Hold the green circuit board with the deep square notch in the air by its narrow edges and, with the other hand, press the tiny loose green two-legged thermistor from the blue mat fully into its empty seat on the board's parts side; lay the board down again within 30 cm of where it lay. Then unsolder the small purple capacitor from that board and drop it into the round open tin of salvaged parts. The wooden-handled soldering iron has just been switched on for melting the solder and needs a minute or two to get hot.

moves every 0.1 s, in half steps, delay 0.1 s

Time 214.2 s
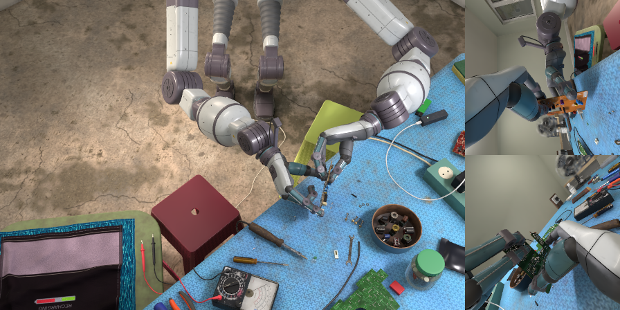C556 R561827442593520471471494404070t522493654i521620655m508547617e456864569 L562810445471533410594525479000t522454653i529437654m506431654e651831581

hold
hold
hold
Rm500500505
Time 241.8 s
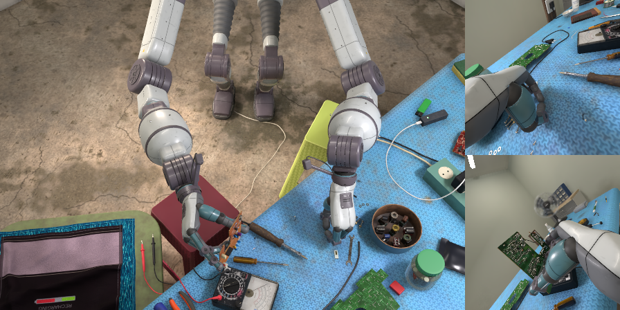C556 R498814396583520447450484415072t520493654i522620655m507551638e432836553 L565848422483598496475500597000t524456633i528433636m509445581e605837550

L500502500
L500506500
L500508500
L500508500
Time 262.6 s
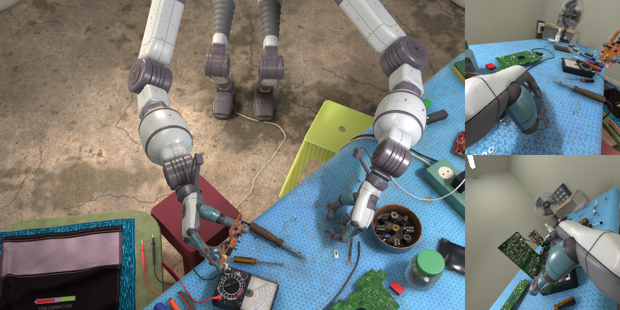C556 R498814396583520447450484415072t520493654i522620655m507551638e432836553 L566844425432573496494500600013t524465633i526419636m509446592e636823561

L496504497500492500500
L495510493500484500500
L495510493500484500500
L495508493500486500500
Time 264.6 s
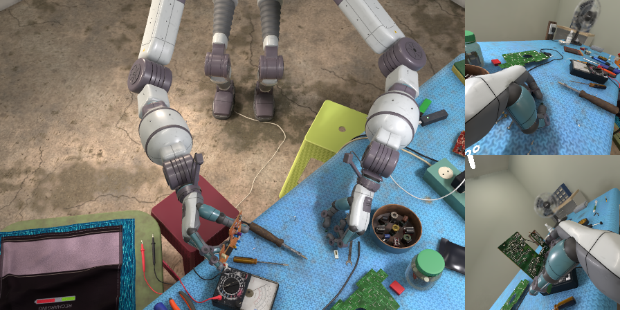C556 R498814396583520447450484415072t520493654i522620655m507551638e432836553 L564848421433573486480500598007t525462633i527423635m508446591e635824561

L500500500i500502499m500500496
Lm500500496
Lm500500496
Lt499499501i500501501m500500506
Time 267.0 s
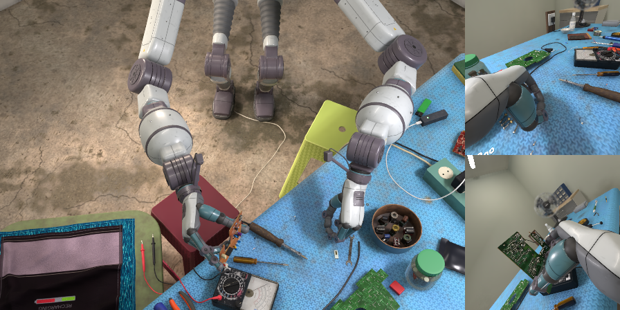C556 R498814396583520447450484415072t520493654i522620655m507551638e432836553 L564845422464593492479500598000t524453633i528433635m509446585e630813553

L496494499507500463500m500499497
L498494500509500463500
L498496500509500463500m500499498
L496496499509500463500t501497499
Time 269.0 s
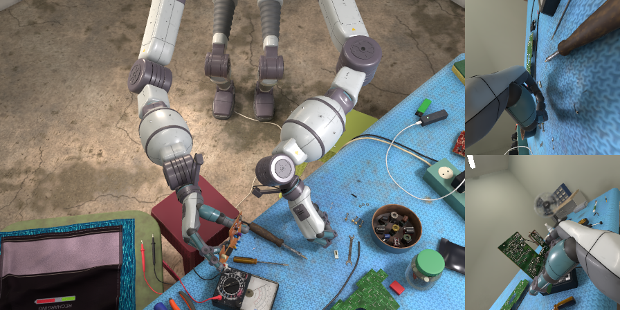C556 R498814396583520447450484415072t520493654i522620655m507551638e432836553 L565845422567573514479500598000t525453633i528433636m509445583e591794533

L500500500
hold
L498506500
L500508500
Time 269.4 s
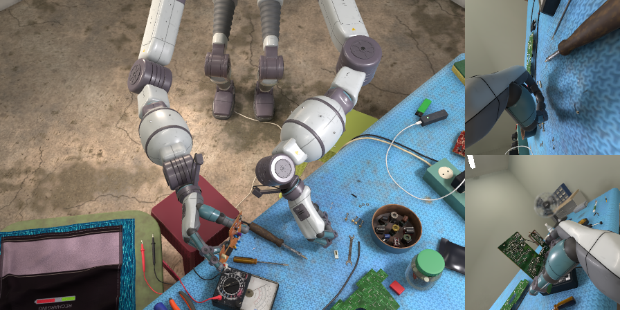C556 R498814396583520447450484415072t520493654i522620655m507551638e432836553 L565845422567573514479500598000t525453633i528433636m509446584e590795533

L500510500
L500510500
L500510500
L500508500
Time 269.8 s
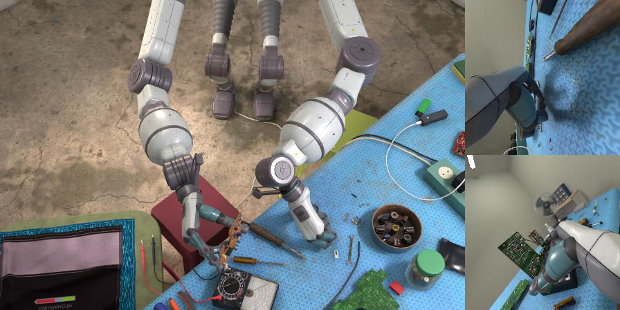C556 R498814396583520447450484415072t520493654i522620655m507551638e432836553 L565847422567573514479500598000t525453633i528433635m509446584e590796533

L500500500
hold
hold
hold
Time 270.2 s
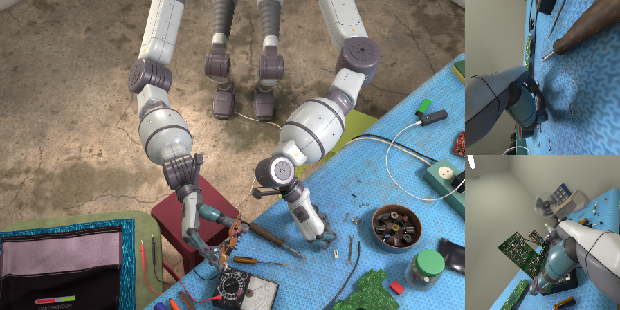C556 R498814396583520447450484415072t520493654i522620655m507551638e432836553 L565847422567573514479500598000t525453633i528433635m509446584e590796533

hold
hold
hold
L500502500
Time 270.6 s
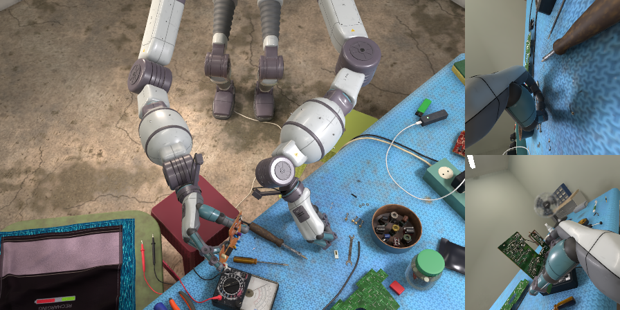C556 R498814396583520447450484415072t520493654i522620655m507551638e432836553 L565847422567573514479500598000t525453633i528433635m509446584e590796533

hold
hold
Lt500499500i500501500
Lt500501500i500501500
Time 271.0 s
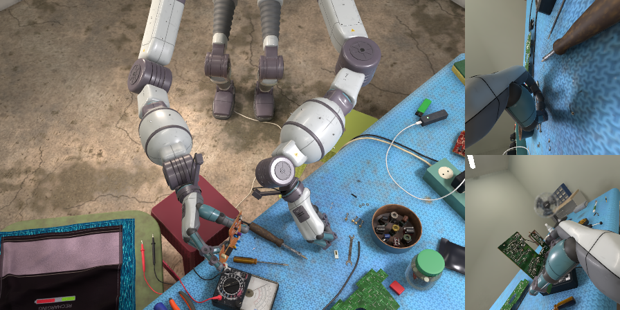C556 R498814396583520447450484415072t520493654i522620655m507551638e432836553 L565847422567573514479500598000t525453633i528433635m509446584e590796533

Li500499500
hold
Lt500501500i500498500
hold
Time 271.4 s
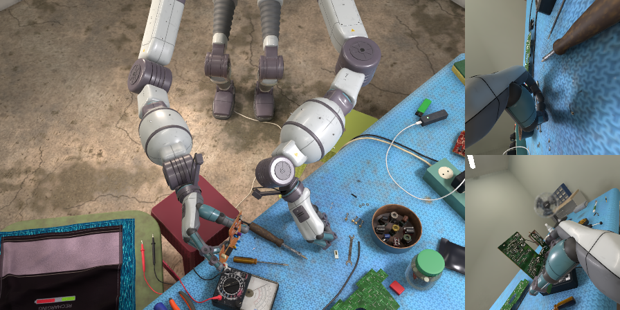C556 R498814396583520447450484415072t520493654i522620655m507551638e432836553 L565847422567573514479500598000t524455633i528432635m509446584e590796533

Lt500505500i499493500
Lt500507500i498489500m500500504
Lt500505500i498488500m500500506
Lt500502500i499492500m500500506
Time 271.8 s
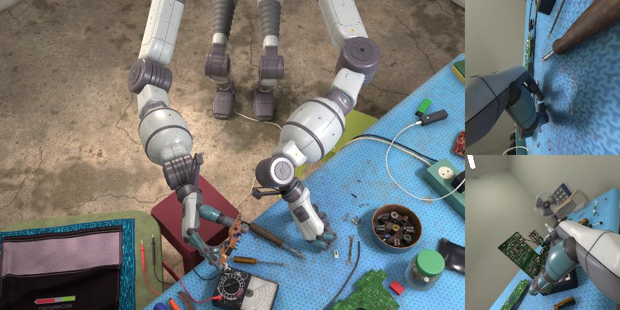C556 R498814396583520447450484415072t520493654i522620655m507551638e432836553 L565847422567573514479500598005t524460633i527424635m509446587e590796533

Lm500500504
Li500502501m500500503
Li500504501
hold
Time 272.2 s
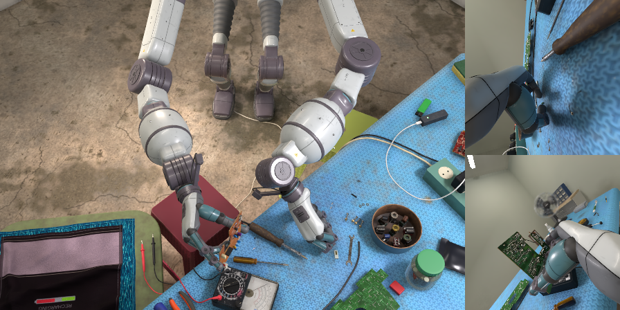C556 R498814396583520447450484415072t520493654i522620655m507551638e432836553 L565847422567573514479500598008t524461633i526420635m509446592e590796533

Li500503500
hold
Li500502499
hold
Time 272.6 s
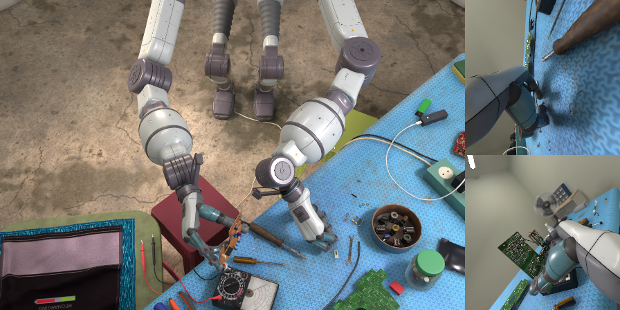C556 R498814396583520447450484415072t520493654i522620655m507551638e432836553 L565847422567573514479500598006t524461633i526423636m509446593e590796533

hold
L502492502498502514500t500504500i500497500
L502482502497502530500i499495500
L508480501495502538500
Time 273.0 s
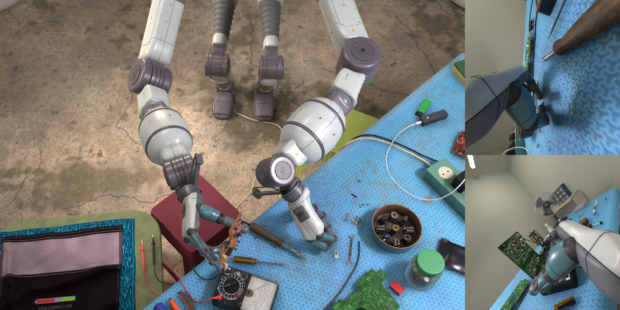C556 R498814396583520447450484415072t520493654i522620655m507551638e432836553 L565847422562577513480500598008t524462633i526422635m509446593e595796534

R500498500 L506486503495502538500
L506496503495502538500
L506498503495502538500
L507500505495502538500e559512525
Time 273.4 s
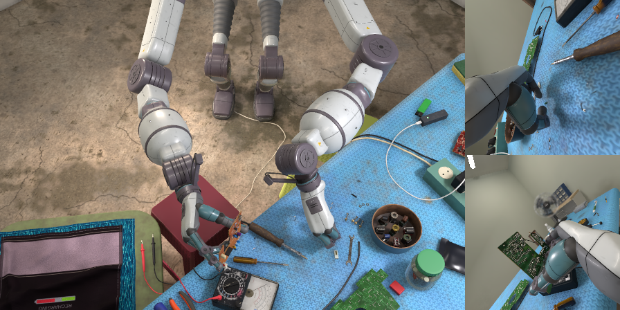C556 R498814396583520447450484415072t520493654i522620655m507551638e432836553 L565845422539592509482498598012t524464633i526419635m509446593e607798538

L507500505495504538500
L507498505495504538500
L505500505495502538500
L505502505495502538500
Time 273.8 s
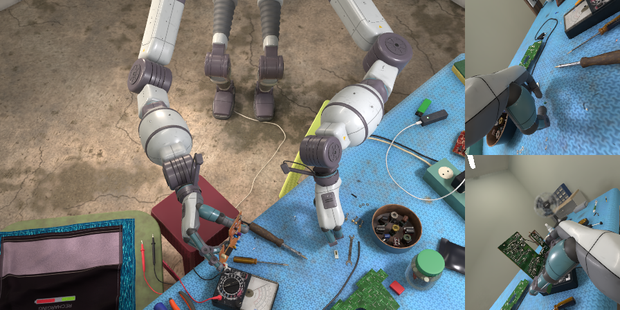C556 R498814396583520447450484415072t520493654i522620655m507551638e432836553 L565844423513599505485497599012t524464633i526419635m509446593e618802543

L505502505495502538500
L507502505495502538500
L505504505495502538500e541524530
L506504503495502538500
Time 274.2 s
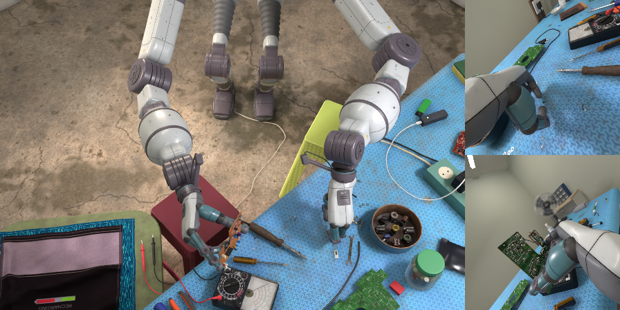C556 R498814396583520447450484415072t520493654i522620655m507551638e432836553 L565844424486599501487497599012t524464633i526419635m509446593e627808550

L506504503495504538500
L505504505493504537500
L503506505493502537500
L505506505495502538500
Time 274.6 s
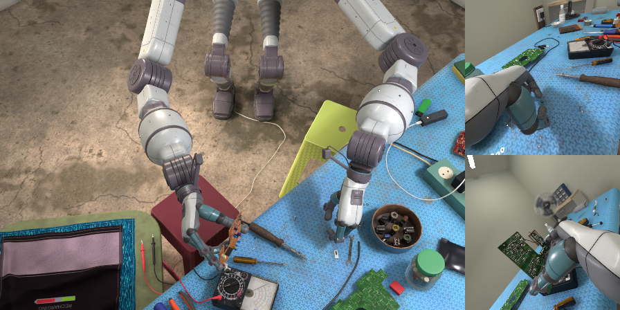C556 R498814396583520447450484415072t520493654i522620655m507551638e432836553 L565844425460592497490498600012t524464633i526419635m509446593e633815556

L503506505495504538500
L503506505495504538500
L503506505496502536500
L504504503498500524500e507520516
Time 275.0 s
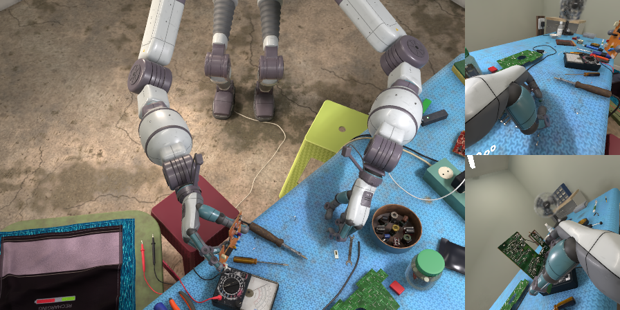C556 R498814396583520447450484415072t520493654i522620655m507551638e432836553 L565845426437578496493500600012t524464633i526419635m509446593e636823561

hold
hold
L498502500
hold
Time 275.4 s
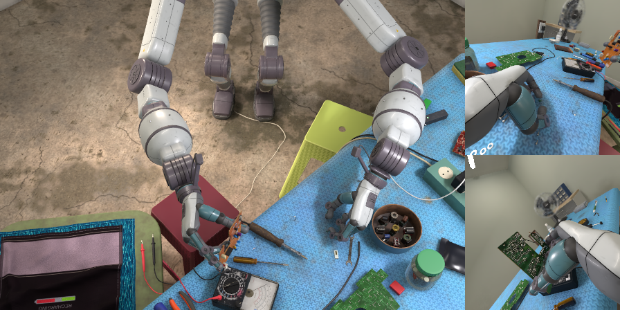C556 R498814396583520447450484415072t520493654i522620655m507551638e432836553 L565845426432573495493500600012t524464633i526419635m509446593e637823562

hold
L501502496
L502504490500502500500
L502506488
